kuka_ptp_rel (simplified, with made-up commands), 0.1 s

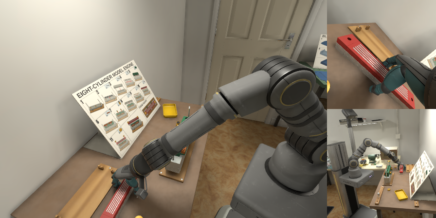R joints -52 38 -5 95 -43 19 67, 447 379 12, -1 2 -100, 94 34 0, 53, tips 12 7 105, 20 70 106, 5 74 105. Torso joints 496. Base. Camera 151 532 521, 55 -63 -54, -76 -65 -1

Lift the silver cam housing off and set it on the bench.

PTP_REL {A1 0.06, A2 -0.03, A3 0.00, A4 0.05, A5 0.00, A6 -0.05, A7 -0.04}
GRIP(54.0)
